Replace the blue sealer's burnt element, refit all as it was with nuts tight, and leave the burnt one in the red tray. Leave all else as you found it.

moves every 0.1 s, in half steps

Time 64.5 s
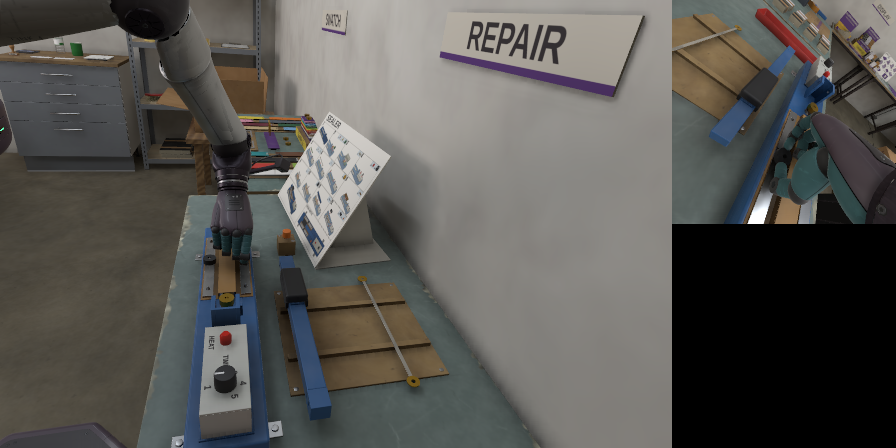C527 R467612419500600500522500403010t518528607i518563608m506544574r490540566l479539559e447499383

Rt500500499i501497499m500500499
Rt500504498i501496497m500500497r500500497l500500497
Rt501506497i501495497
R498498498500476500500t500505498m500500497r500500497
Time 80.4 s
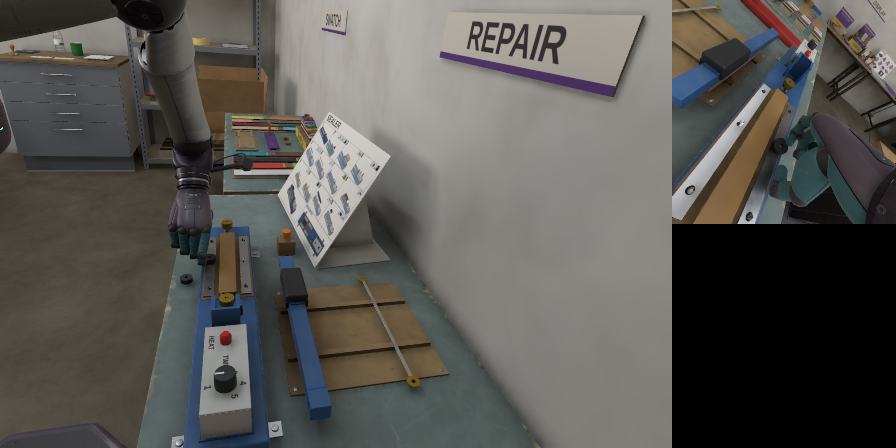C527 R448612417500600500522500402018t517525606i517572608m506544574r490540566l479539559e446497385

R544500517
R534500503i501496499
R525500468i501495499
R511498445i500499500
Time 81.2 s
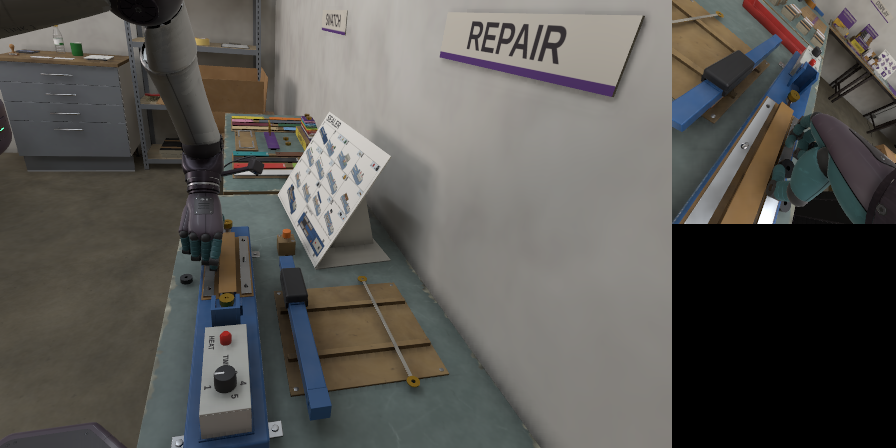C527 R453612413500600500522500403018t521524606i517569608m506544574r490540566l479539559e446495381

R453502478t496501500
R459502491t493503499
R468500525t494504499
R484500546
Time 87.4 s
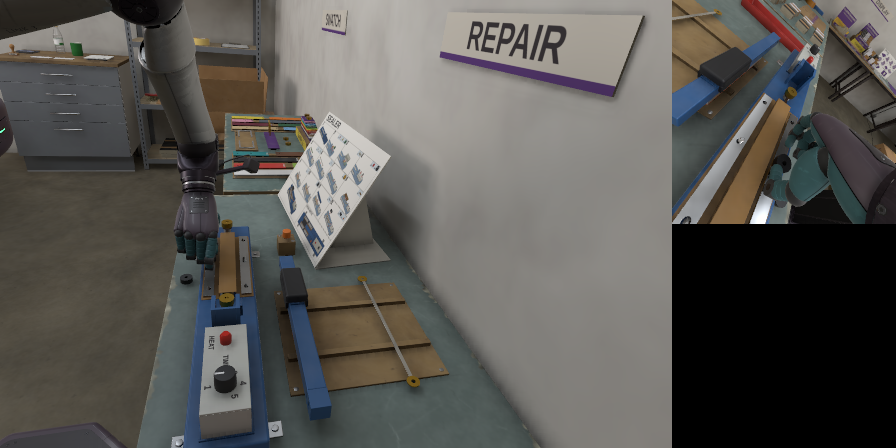C527 R452612413500600501522500403018t523523607i517569608m506544574r490540566l479539559e446495381

R463502504t493503499
R476502537t495503499
R496500548t499501499
R516500529t501500500
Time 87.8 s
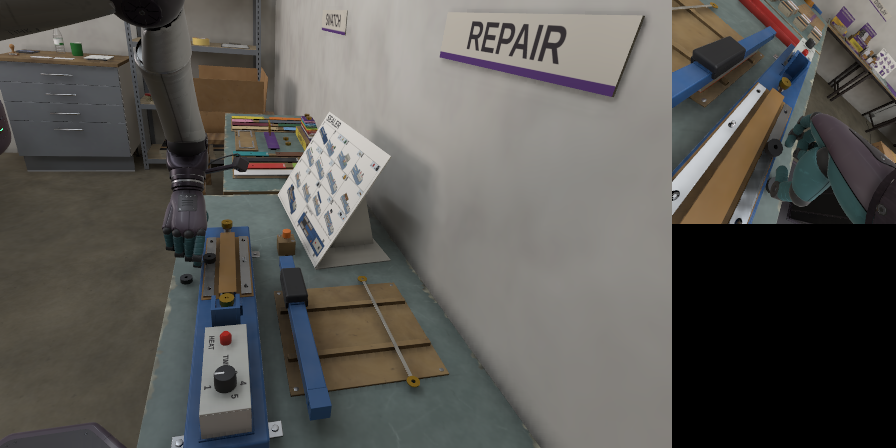C527 R446612416500600500522500403016t515525606i517569608m506544574r490540566l479539559e446496384

R533498509
R542498505
R544498513
R538500514i501496499
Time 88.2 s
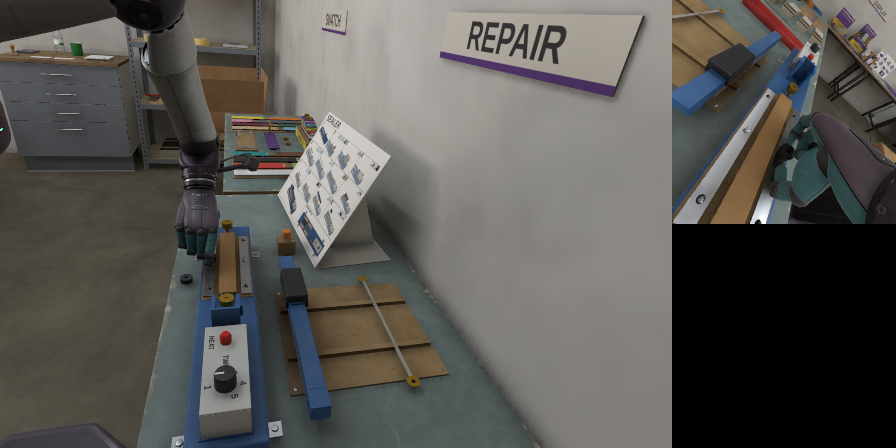C527 R452612418500600500522500402018t517525607i517572609m506544574r490540566l479539559e446497385

R529498484i501495498
R520498451
R508496449
R485498467i499501500
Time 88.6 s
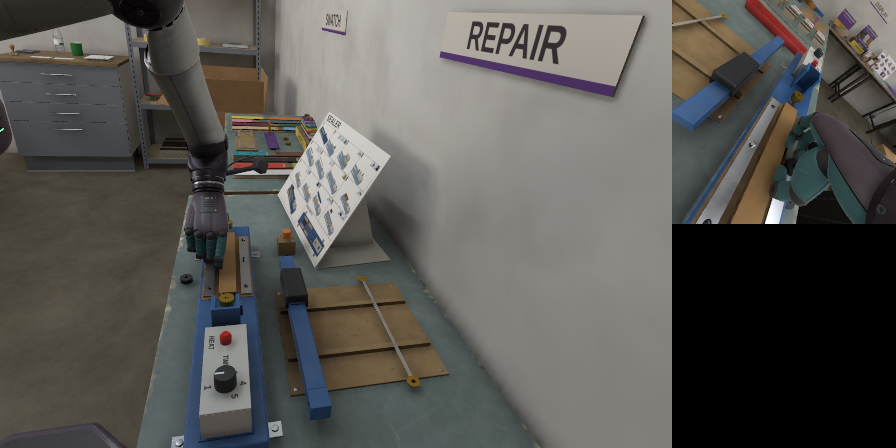C527 R456612414500600500522500402016t517525607i518568607m506544574r490540566l479539559e446496381

R463498488e501500494
R455500493i500501501
R452500484
R455502481t494502499
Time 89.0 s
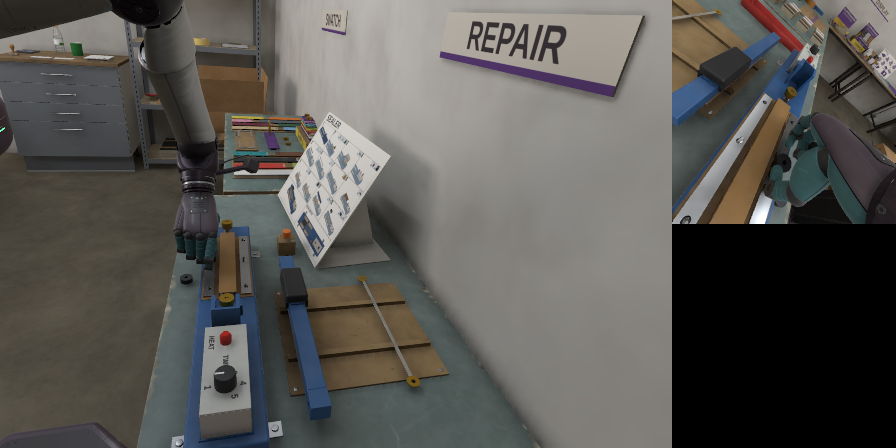C527 R450612413500600500522500403019t521523608i517569608m506544574r490540566l479539559e446495381

R465500506
R477500539t498503498
R494500548t500501500
R514500529t501500500
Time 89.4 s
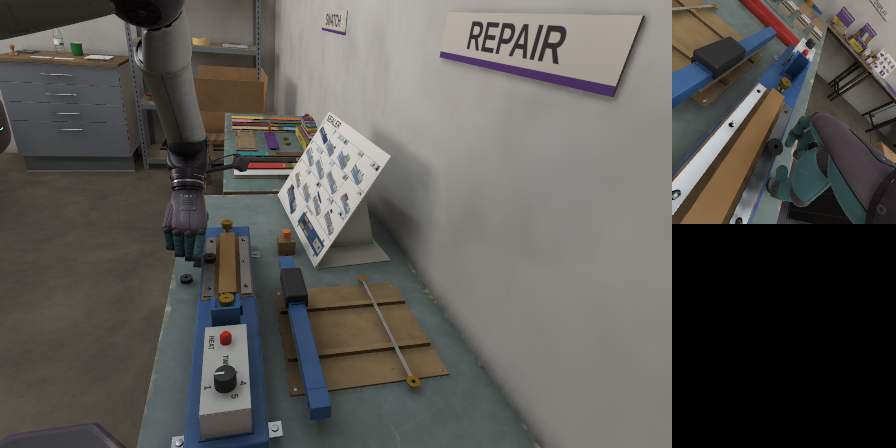C527 R446612415500600500522500403016t516525606i517569608m506544574r490540566l479539559e446496384

R533498507
R540498500
R528498492
R507500483
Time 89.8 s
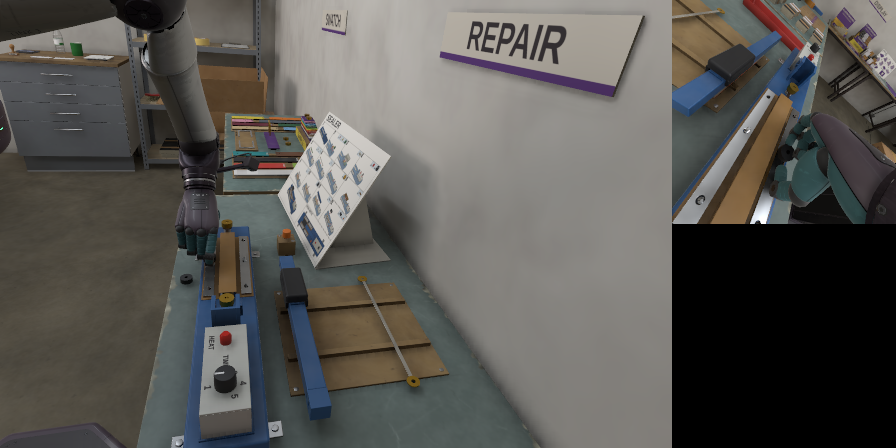C527 R451612417500600500522500402017t517525606i517571608m506544574r490540566l479539559e446497384

R493498481i500497499
R492498485
Ri500500499
Ri500501500
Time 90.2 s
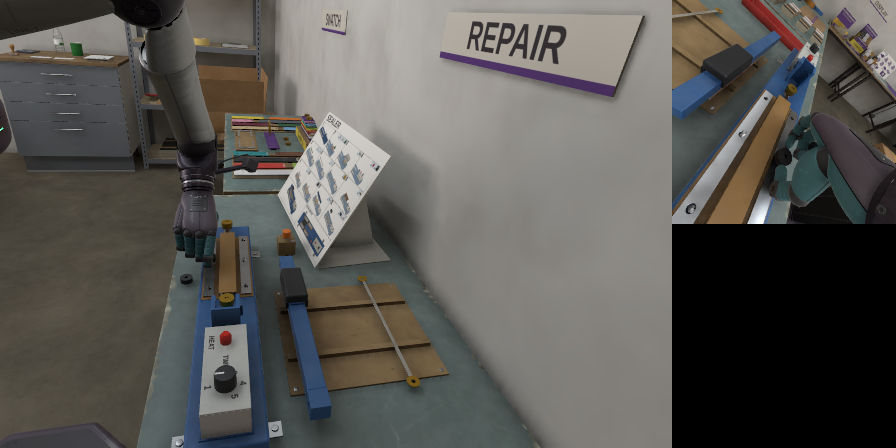C527 R451612415500600500522500403016t517525606i517568608m506544574r490540566l479539559e446496383

hold
hold
Rt501505500i501495500
hold
Ri500495500
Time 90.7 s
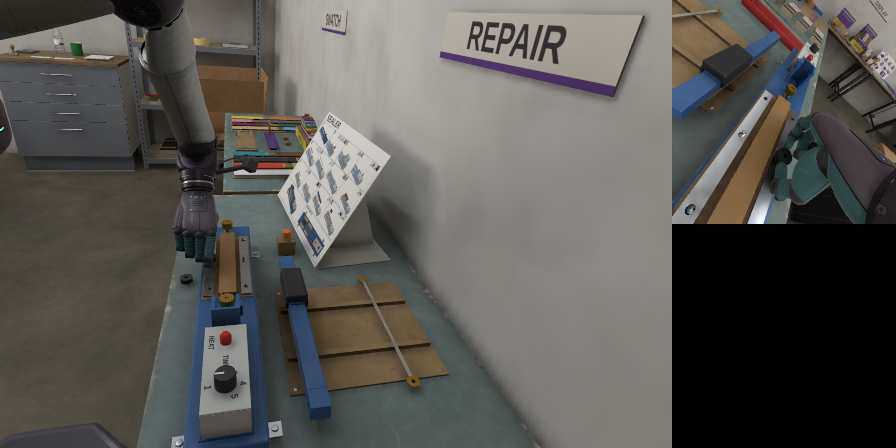C527 R450612415500600500522500403011t517529606i518565608m506544574r490540566l479539559e446496383

Rt500497500i500495500
Rt500498500i500499500
Rt500502499i501497499m500500498r500500499l500500499
Rt500505498i501496497m500500497r500500497l501500497
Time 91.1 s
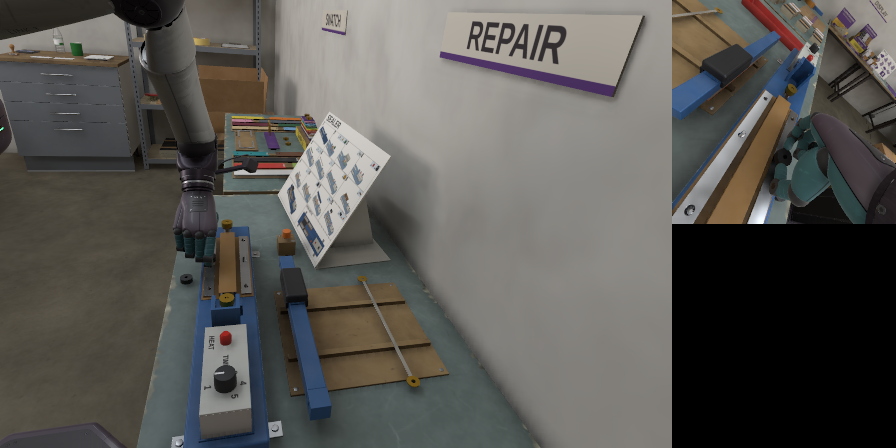C527 R451612415500600500522500403012t517527606i518563608m506544574r490540566l479539559e446496383

Rt500505498m500500497
R500498498500478498500t501506498i501493497m500500497r500500497
R500498498500436498500m500500497r500500497l501500498
R500496498500398500500m500500497l500500498e492464499
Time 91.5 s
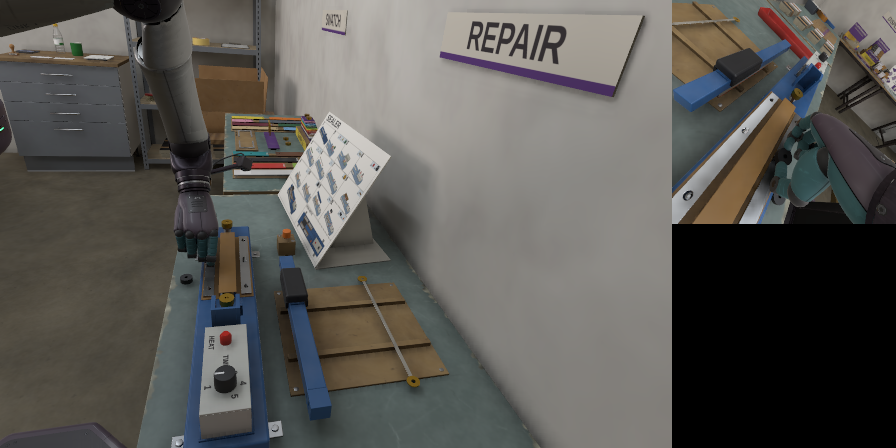C527 R451612415500600500541500409010t518529606i518563608m506544569r490540562l479539556e446495383

R500496498500376500500t500505498m500500497r500500497l500500498
R500492498500392500500m500500497r500500497l500500498
R498486498500432500500
R498482498500470500500m500500497r500501498l500501498
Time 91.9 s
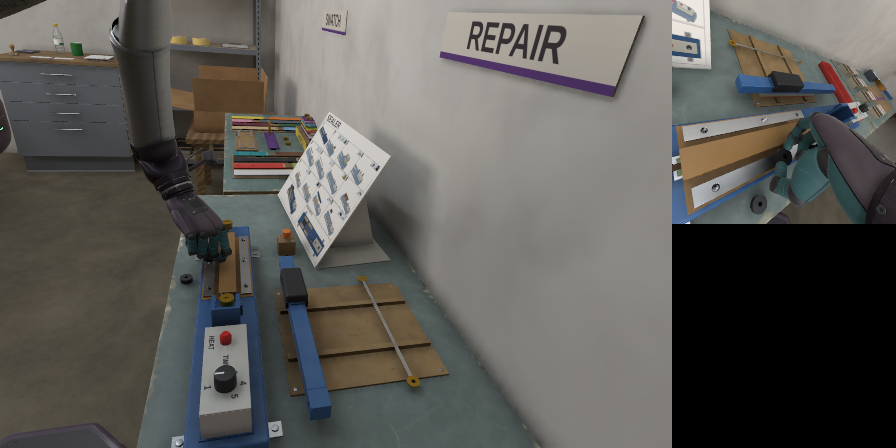C527 R451611415500600500583500444009t518529606i518563608m506544566r491540559l479539553e444487382

R498478498
R498476498
R498476498m500501498r499501498l500501499
R498480498
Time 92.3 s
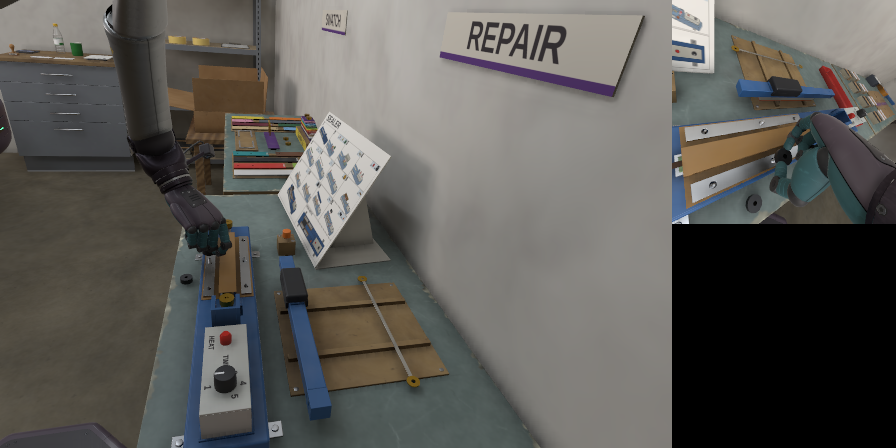C527 R451607415500600500584500446010t518529607i518563608m506545563r490541557l479541552e443484381

hold
Rt499505498r500502499l500501499
hold
hold
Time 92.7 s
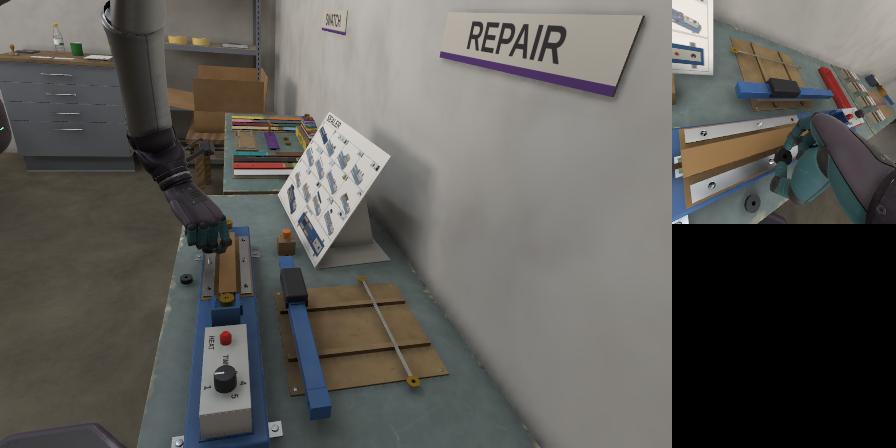C527 R451606415500600500584500445010t518529607i518563608m506545563r490543556l478542551e442482381

R480492472500532500500
R462486445500564500500
R446490422500592500500e505512466
R444508420500598500500e512528461
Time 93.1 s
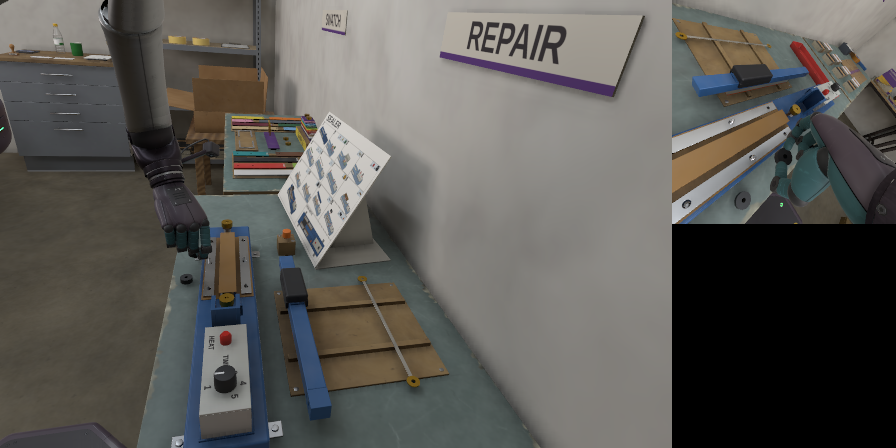C527 R445605406500600500560500420010t518529607i518563608m506545563r490543556l478542551e443482378

R457546440500590500500e520562475
R475582464500574500500e525588494
R488608486500548500500e524606514
R495612495e519606521
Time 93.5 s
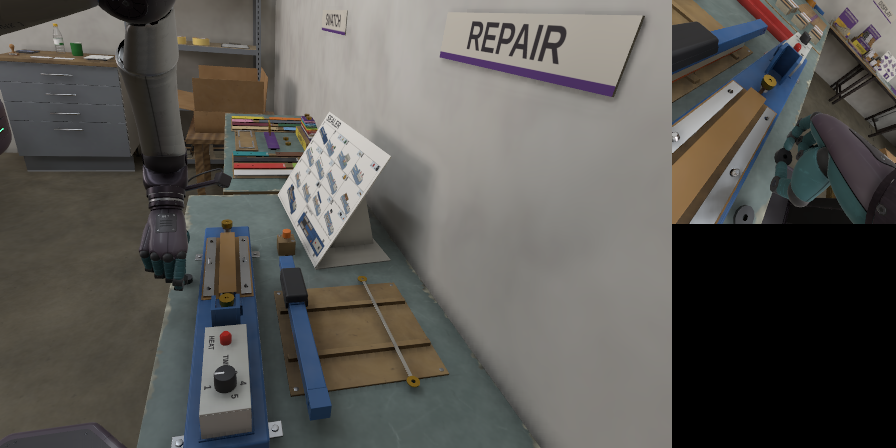C527 R441618400500600500524500403010t518529607i518563608m506545563r490543556l478542551e446495376

R496588497e511582520
R498556498e506550515
R500526498
hold
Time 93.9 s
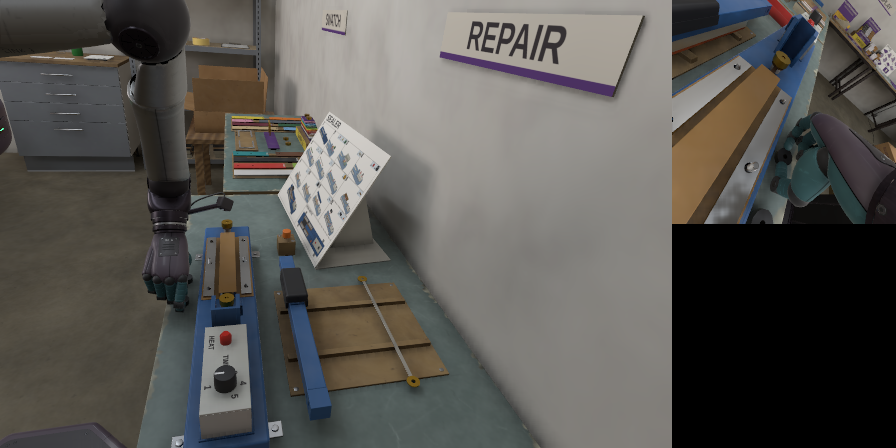C527 R441628400500600500522500403010t518529607i518563608m506545563r490543556l478542551e448505379

hold
hold
Rt500504498i501495498
Rt500501499i500498499
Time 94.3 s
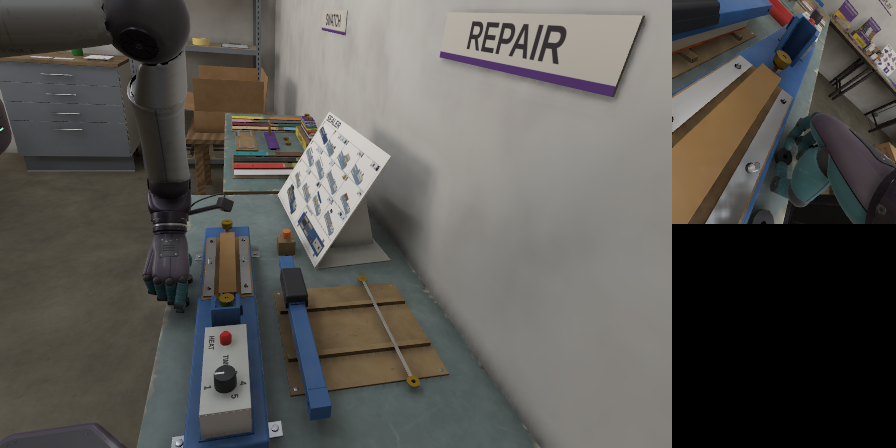C527 R441628400500600500522500403010t518529607i518563608m506545563r490543556l478542551e448505379

Rt500499500i500501500
Rt500496501i500503500
Rt499494501i499505500
Rt499491500i499509500m500499505r500498504l500498504
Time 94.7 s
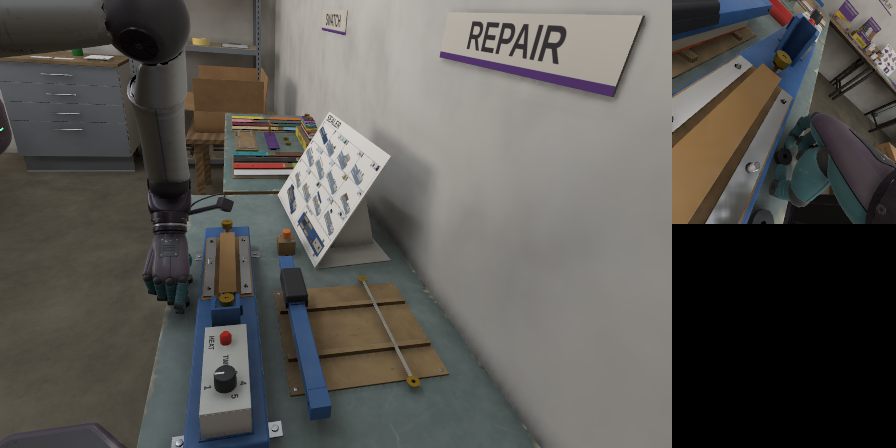C527 R441628400500600500522500403017t517525607i517568608m506545563r490543556l478542551e448505379

Rt499495499i499506499m500499506r500499504l500499503
Rt500498499m500500506r500498507l501498506
R498494498m500500506r500500504
R498470498t500501500m500500505r500500504l500500503
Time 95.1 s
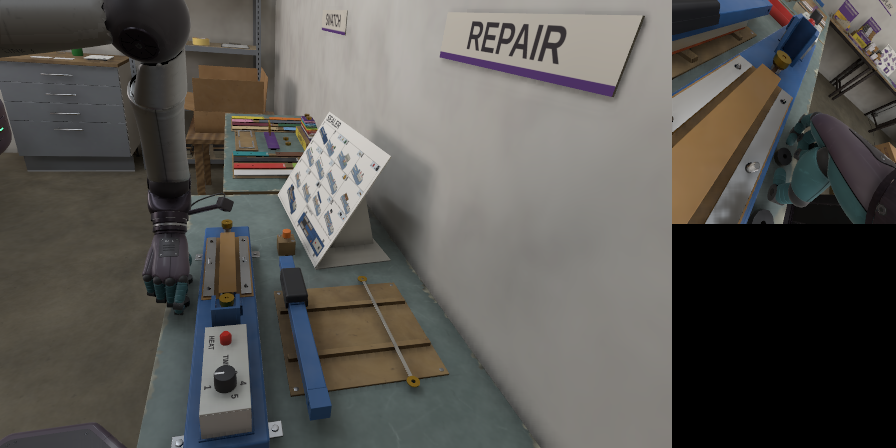C527 R441628400500600500522500403022t517521606i517572607m507544571r490541563l479539557e448505379

R500440500m500499504r500500502l500500502
R504410503500496500500r500500502l500500502
R509398508504488501500m500500501
R518412511514462502500r500499501
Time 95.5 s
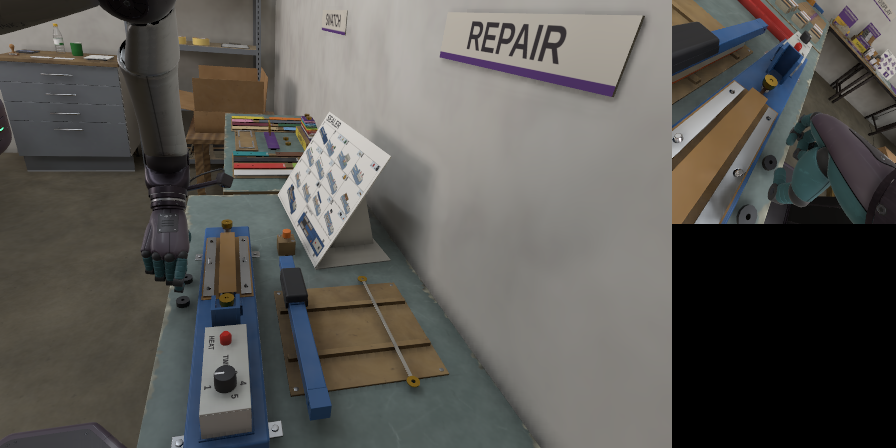C527 R442614401500600501526501403021t517522606i517572607m506543574r490541565l478540559e446495376

R526434516524434500500r500499501e477416444
R531454519533412497500e472426433
R535464524535402494500r500500501e472436423
R536470526538400488500e469448414
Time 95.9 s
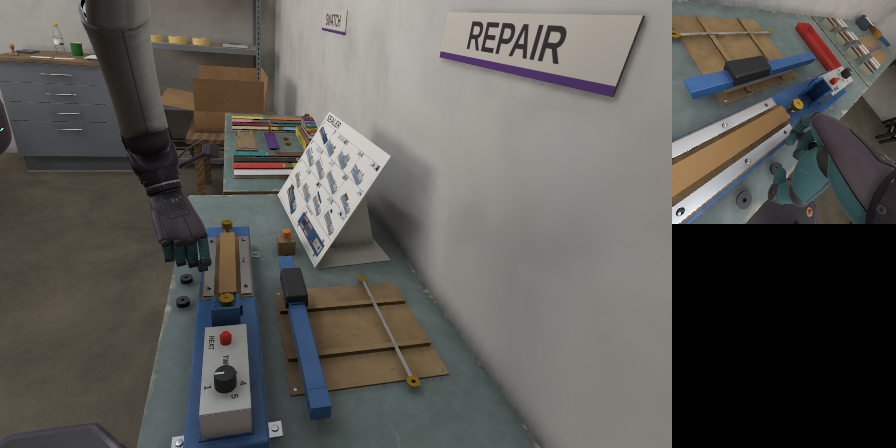C527 R448606406497598518568516428021t517522606i517572607m506544574r490540566l478540559e442481366

R538476526539402482500e472470398
R538486526540404478500e473504376
R538496526543406474500e474544350
R537512524544408469500e467596325
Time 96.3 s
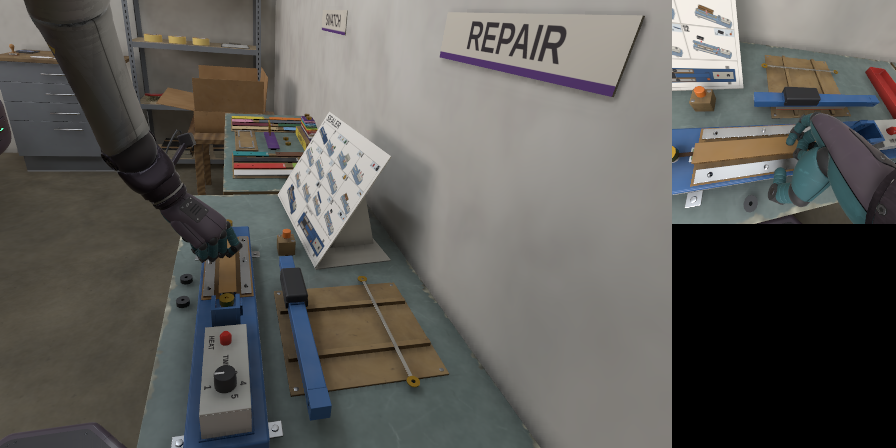C527 R454604411493592538597516480021t517522606i517572607m506544574r490540566l478540559e438479348

R535522522544414465500e454636310
R530534515536430467500e449650338
R523538510526452476500e452636381
R515544506515474484500e469606430
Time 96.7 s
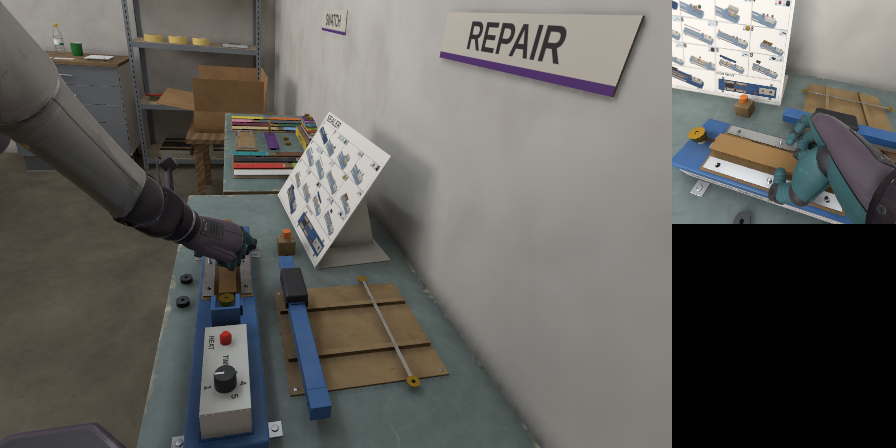C527 R459609414490585551598500520021t517522606i517572607m506544574r490540566l478540559e431500322

R507544505e483580465
R502532502e494548487
R498518500e497524493
R498504500500500500500e498508498
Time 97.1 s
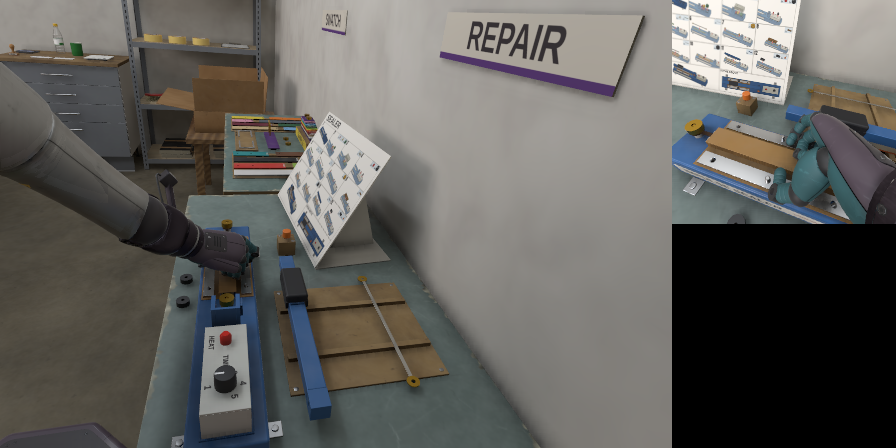C527 R460613415491585552597497522021t517522606i517572607m506544574r490540566l479540559e429510318

Rl500499501e498508498
hold
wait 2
R498504502502500502500
R498504502501500504500
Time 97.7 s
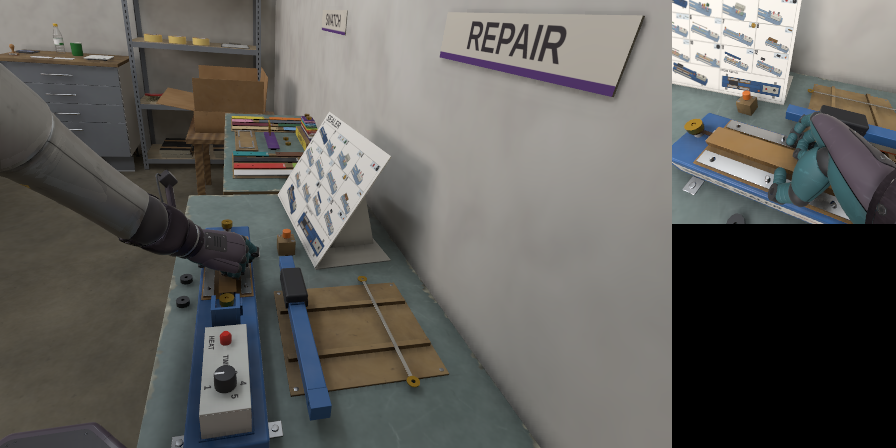C527 R460613415491585552597497523021t517522606i517572607m506544574r490540566l479539560e429510317

hold
hold
R498506502l501501500
hold
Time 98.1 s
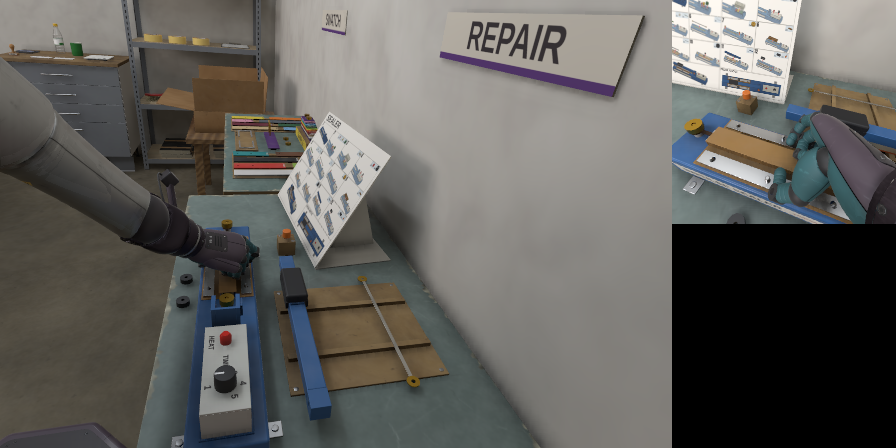C527 R460613415490585552597498523021t517522606i517572607m506544574r490540566l479539560e429509318

Rr499500500
hold
Rt500505500i500496501l499500501
hold
